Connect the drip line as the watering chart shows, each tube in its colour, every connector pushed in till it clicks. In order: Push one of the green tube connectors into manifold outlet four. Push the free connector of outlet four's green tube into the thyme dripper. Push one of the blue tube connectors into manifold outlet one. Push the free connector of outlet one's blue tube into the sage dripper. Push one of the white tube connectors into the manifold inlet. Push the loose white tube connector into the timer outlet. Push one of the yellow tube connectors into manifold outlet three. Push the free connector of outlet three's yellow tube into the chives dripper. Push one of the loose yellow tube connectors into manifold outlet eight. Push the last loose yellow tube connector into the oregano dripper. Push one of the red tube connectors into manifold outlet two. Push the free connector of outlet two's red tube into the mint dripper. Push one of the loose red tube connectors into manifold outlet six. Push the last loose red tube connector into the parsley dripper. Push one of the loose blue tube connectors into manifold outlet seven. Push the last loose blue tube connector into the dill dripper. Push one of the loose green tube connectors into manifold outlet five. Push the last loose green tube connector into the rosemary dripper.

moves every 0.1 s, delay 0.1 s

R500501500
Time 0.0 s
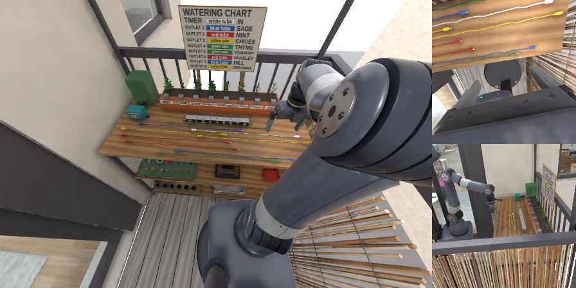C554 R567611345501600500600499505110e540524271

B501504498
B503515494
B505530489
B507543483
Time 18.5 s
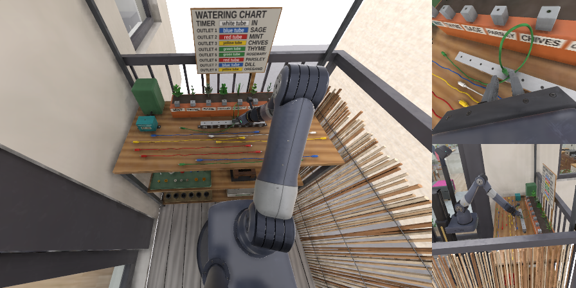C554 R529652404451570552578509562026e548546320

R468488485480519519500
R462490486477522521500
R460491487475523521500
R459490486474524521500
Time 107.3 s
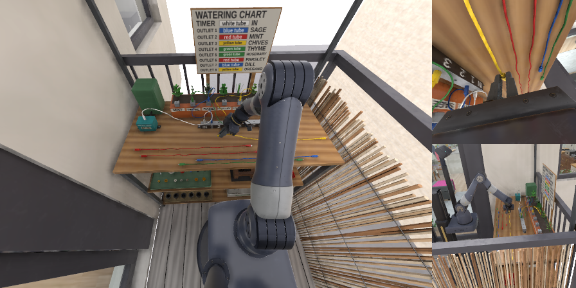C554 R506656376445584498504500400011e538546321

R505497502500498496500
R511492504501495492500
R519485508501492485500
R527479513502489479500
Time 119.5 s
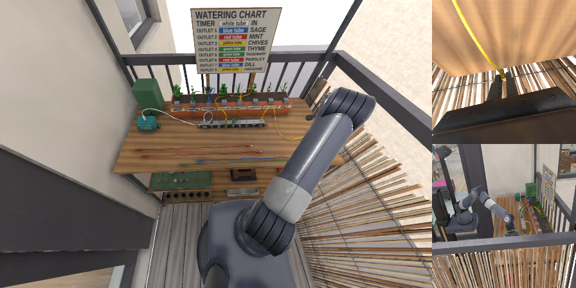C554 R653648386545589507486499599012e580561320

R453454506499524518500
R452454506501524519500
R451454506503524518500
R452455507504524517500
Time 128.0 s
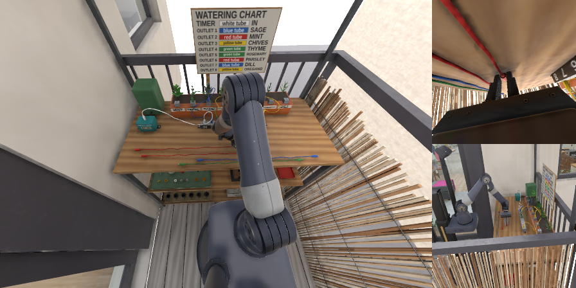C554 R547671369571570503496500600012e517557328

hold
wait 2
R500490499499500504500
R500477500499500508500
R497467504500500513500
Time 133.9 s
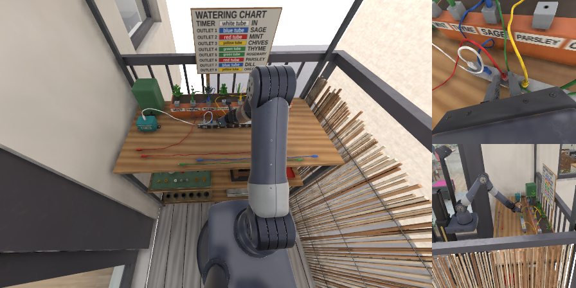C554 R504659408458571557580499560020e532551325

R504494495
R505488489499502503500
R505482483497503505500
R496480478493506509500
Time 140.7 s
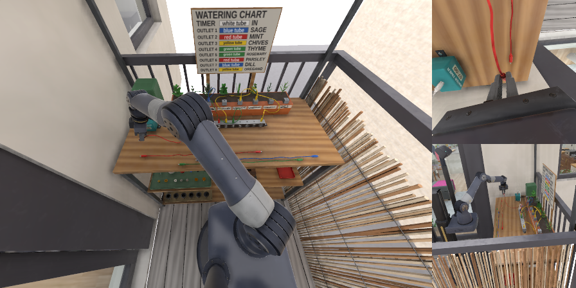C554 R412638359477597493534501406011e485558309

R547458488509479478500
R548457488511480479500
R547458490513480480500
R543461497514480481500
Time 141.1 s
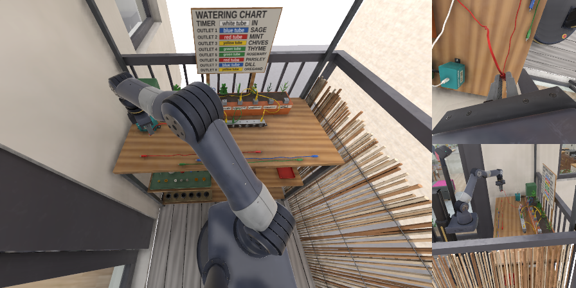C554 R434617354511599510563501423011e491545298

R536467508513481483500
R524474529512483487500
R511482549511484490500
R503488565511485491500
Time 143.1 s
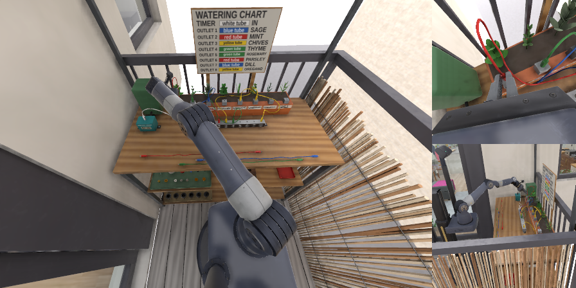C554 R439633434510571570599500487011e485580327

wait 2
R501505498
R501510497
R501510498
R500506499
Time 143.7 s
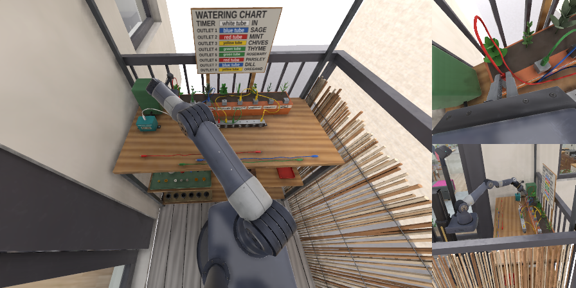C554 R439635433510571570599500487011e485580327

R500505500
R501506500
R501509499
R501511499
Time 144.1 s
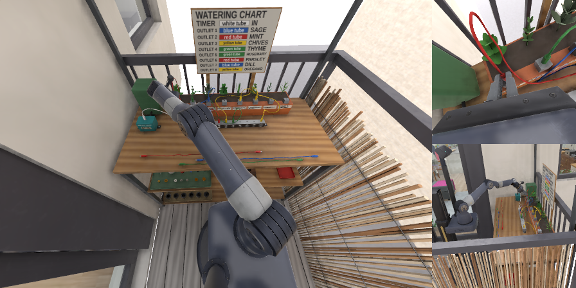C554 R439637433510570570599500487011e485581327

R501512499
R501513500
R501512500
hold
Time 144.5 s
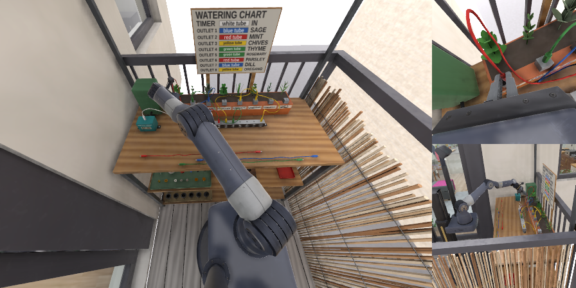C554 R439639433510570571599500487011e484581328

R501504499
R501500499
R501499499
hold
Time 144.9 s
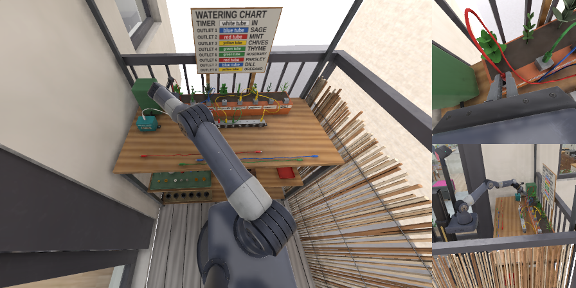C554 R439639433510571570599500487011e485581327

hold
R500499499500500500515
R500499499500500500509
hold
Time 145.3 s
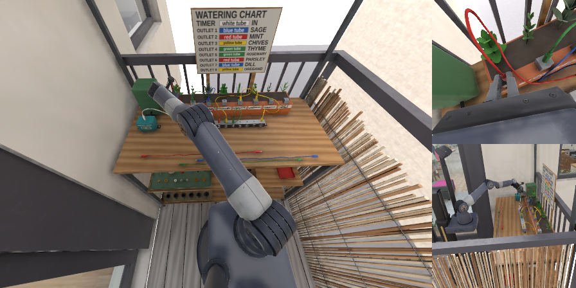C554 R439638433510571570599500487020e485581327

hold
R501498497500500500506
R500493492
R502488484499499497500
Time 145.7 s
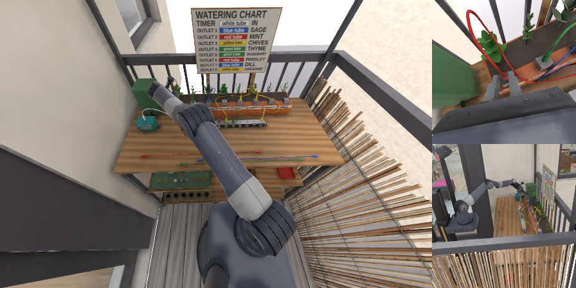C554 R438637432510571570599499487026e485579326

R506483475498497494500
R517485466495495489500
R532494460492493484500
R545504457490491480500
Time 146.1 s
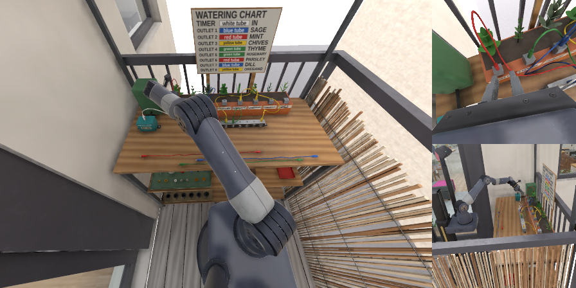C554 R448632416518574565598479497026e488564319

R552509456488489477500
R554511455486488477500
R555511455484488478500
R556511454483488478500
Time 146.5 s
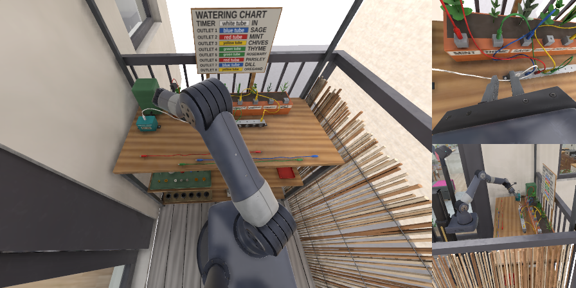C554 R471636397532578554584450521026e497550310

R557512454483488479500
R557513456481487479500
R558513459479486480500
R560514465477485480500
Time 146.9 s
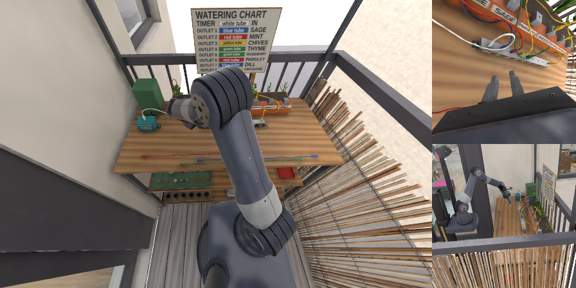C554 R492641380545579542563439548026e505541304

R564517471474483480500
R565519477471483481500
R567519479469482482500
R565519480469482484500
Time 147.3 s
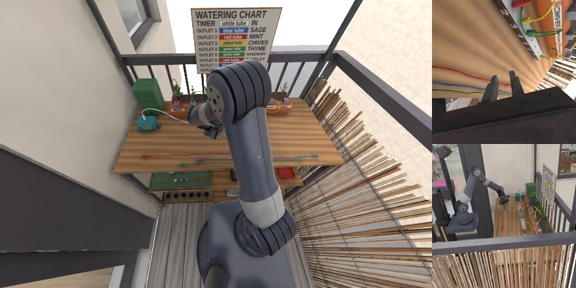C554 R520648370559578523530453583026e512540307

R565520480468482486500
R559523480470484488500
R551525481475487492500
R537524484483492495500
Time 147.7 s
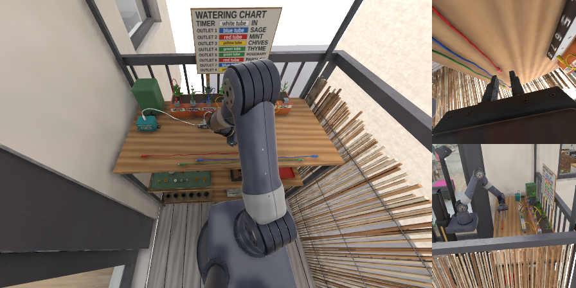C554 R545657361569572505502491600026e519544316

R523518489491496497500
R511511494496498499500
hold
R501502500
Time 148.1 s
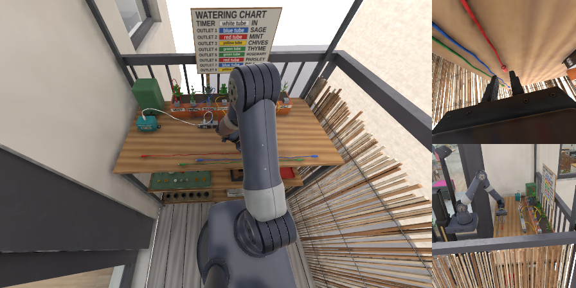C554 R551662358570571501498500600026e521547320

R500501500
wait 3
R507506500500500500492
R514511500500499500500
R519515500
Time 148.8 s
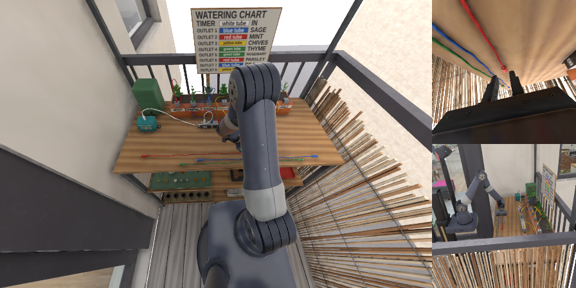C554 R553664358570571501498500600018e522548321

R519518500500499500500
R512516500
R504511500
R500505500
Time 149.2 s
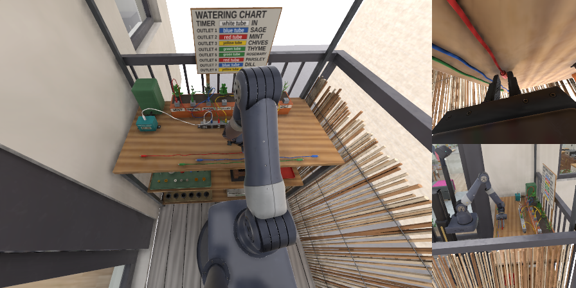C554 R559670359570571502497500600018e524552326

hold
hold
R500502499500500500482
hold
hold
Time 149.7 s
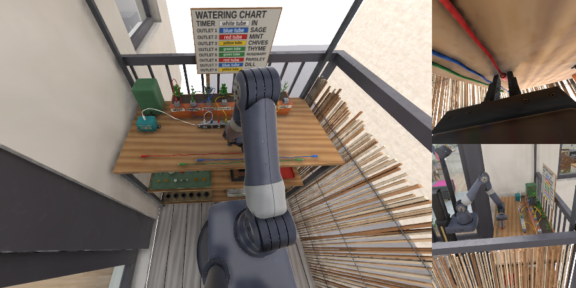C554 R559671359571571503497500600014e524552326

hold
hold
hold
R500489500500500503500
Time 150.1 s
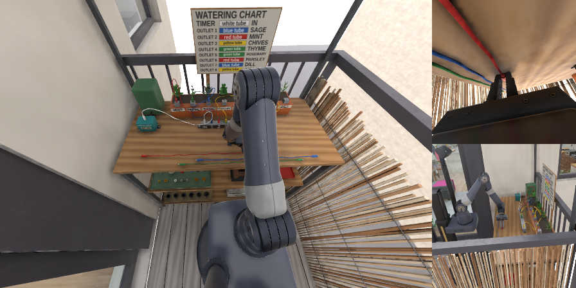C554 R559671359571571503497500600011e524552326

R500476501500500508500
R500467504500500513500
R499468508500500515500
R499480507500500511500
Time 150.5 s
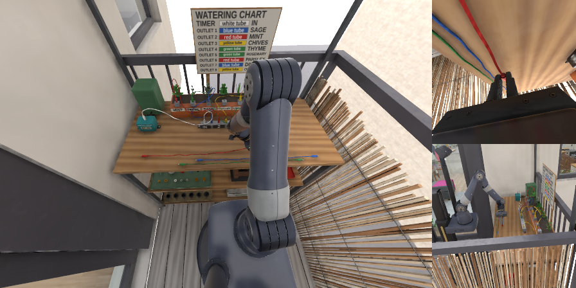C554 R559658360558581502497500600011e530541314

R500493503
R500500500
hold
hold
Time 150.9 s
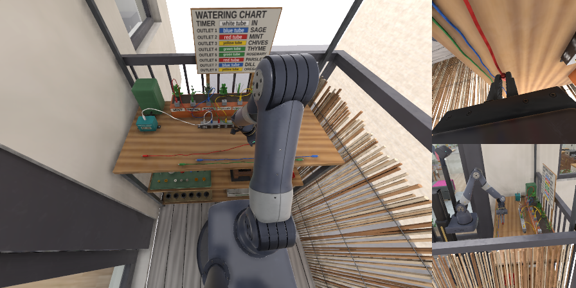C554 R559656361555584502497500600011e532539311

hold
R500502499
hold
R500502499
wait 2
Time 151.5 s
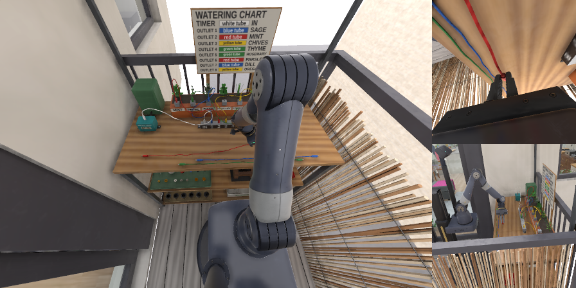C554 R559657361555584502497500600011e532539312

hold
R500497503500502503500
R499493506500506507500
R498487511500511513500
R497481516501515519500
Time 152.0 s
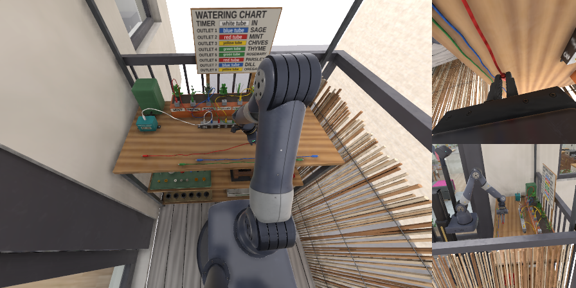C554 R558655362549587499503500600011e534538310

R497477519503517522500
R496477520505518523500
R496478521507518523500
R496479523508517523500
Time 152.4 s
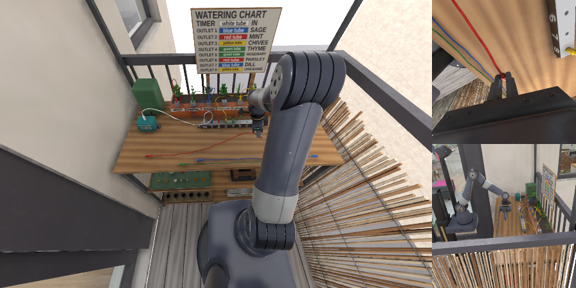C554 R556645371517598495528500596011e542536307

R495484528509516523500
R494489533511516524500
R494495538513515523500
R494498541515514522500
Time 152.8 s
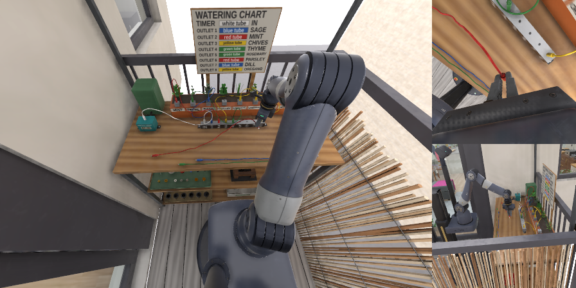C554 R554638383483598510550500586011e549538308

R493501541515513522500
R493504540516513520500
R494513536515512517500
R495523530513511514500
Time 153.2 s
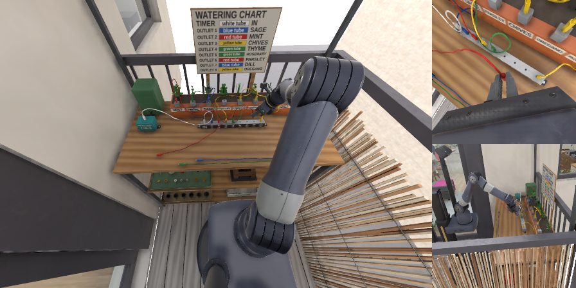C554 R550639403457581539567500574011e555544315

R497532521510508510500
R498536513507506506500
R498529507504504503500
R498519503
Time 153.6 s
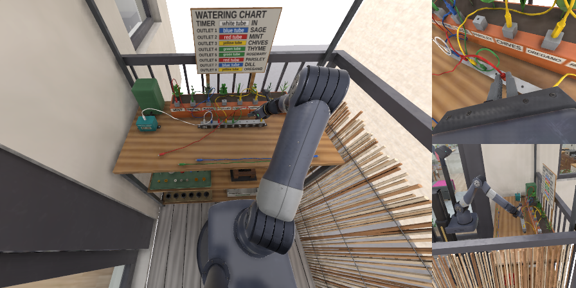C554 R549651410452571551573500568011e558552323

R499509500
R500504499500500500500
hold
hold
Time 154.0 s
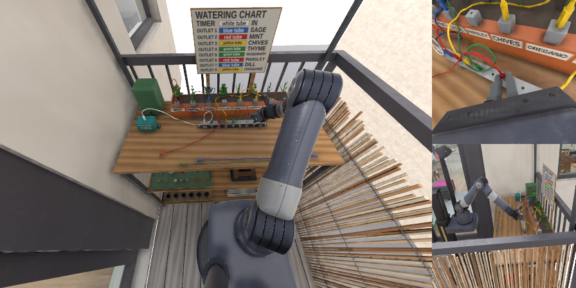C554 R549654411453571552574500567011e558553324

hold
hold
hold
R499500500
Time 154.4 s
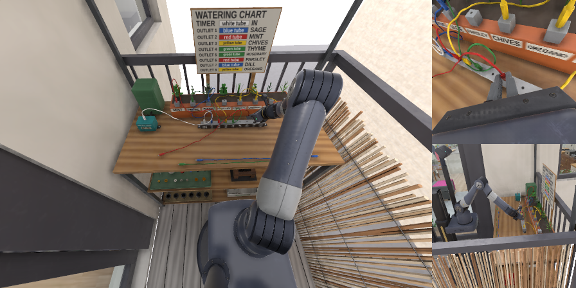C554 R549654411453571552574500567011e558553324

R499499500
hold
hold
hold
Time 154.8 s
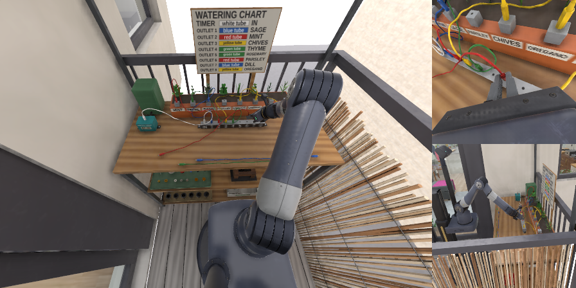C554 R549654411453571552574500567011e558553324

R500506499
R500511499
R500510500
R500507500
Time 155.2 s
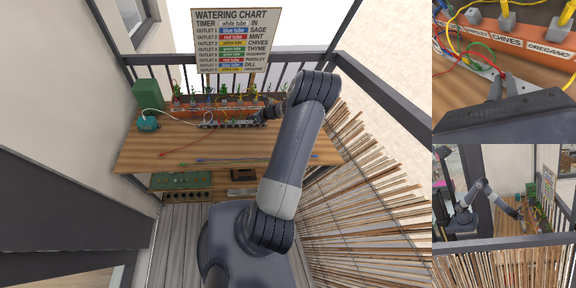C554 R549656411452571552574500567011e559554325

R500506499
R500507499
R500508499
R500510499
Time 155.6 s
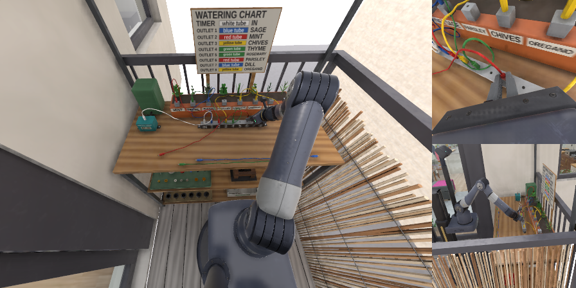C554 R549658411452570553574500567011e559556326

R500511499
R500512499
hold
hold
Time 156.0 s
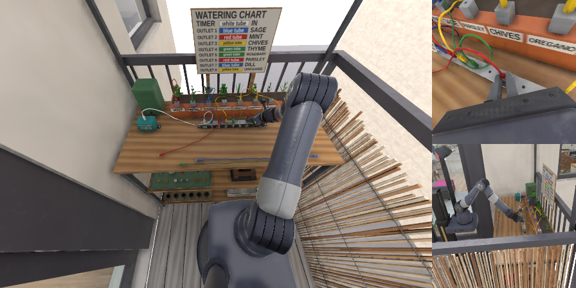C554 R549660411452570553574500567011e560557327

R500504499
R500499499
R500498499
hold
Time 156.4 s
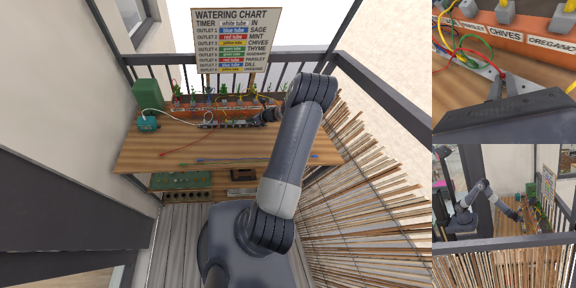C554 R549660410453571552574500567011e559556327

hold
R501498499500500500514
R501498499500500500509
hold
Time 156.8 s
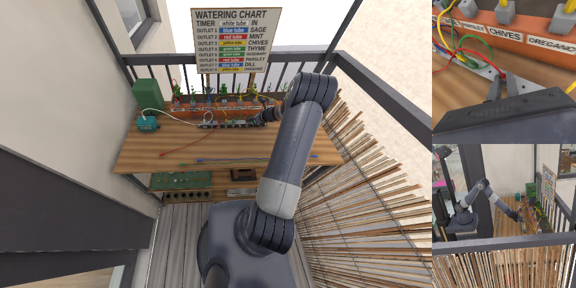C554 R549659411453571552574500567020e559556326

hold
R501499498500500501506
R504494494
R506487488498502503500
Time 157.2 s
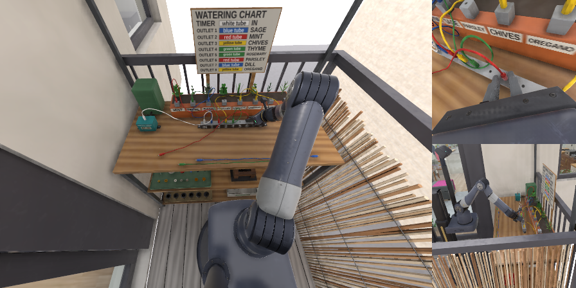C554 R550658409452571552574500567026e560555325

R504481481495503505500
R492479476491506509500
R471483471485509514500
R453488469480512517500
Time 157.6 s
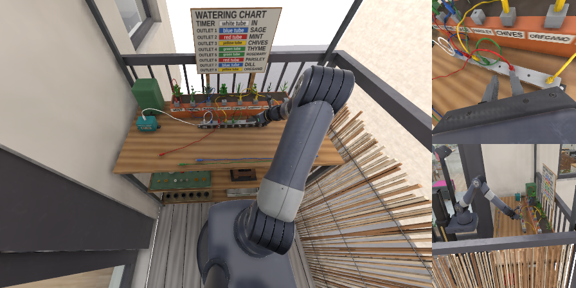C554 R545649400447571547579520559026e557547318

R443491468477513518500
R438492467475514517500
R438492467474514516500
R438492467473514514500
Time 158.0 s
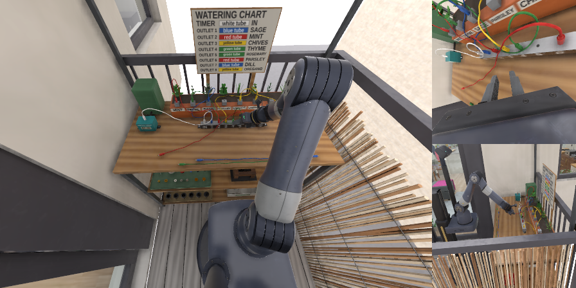C554 R520645386438571533578556528026e547540312

R438493468471514513500
R437495470470515511500
R436500473469515510500
R435506477467515508500
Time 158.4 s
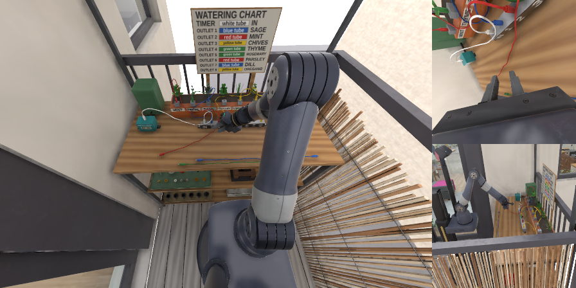C554 R493643373432571516569570482026e535538309

R434512481465516506500
R434516484465517503500
R433518485465517501500
R434518486465517498500
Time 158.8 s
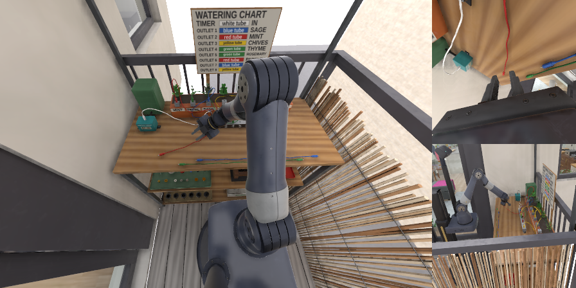C554 R461650364430571493553545429026e521544316

R434519485465517496500
R439521486470515495500
R448524487476512494500
R461523489483508495500
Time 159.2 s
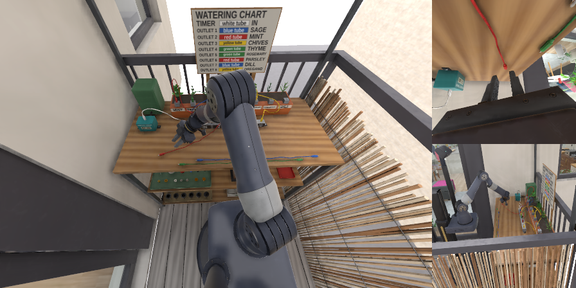C554 R439657359433571478540509409026e505555321

R476519493490505498500
R488512496
R497505499499501500500
hold
